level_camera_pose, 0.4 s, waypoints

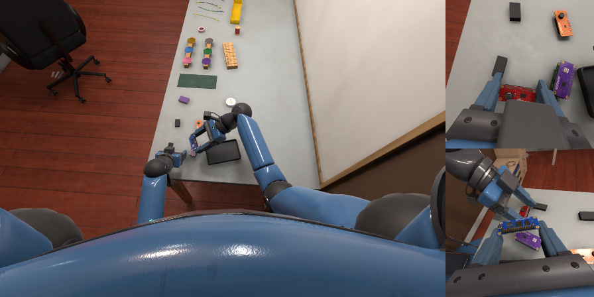R -106 710 367, -78 57 -25, -31 0 95, 64. L -204 785 357, 7 77 63, 99 0 -11, 64. Camera 1585, 0 90 43, 100 0 0
R474677342422557475469500595064 L449696339507577563599500489064

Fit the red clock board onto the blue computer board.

R474677342422557475470499595050 L451681339526582551588502453050
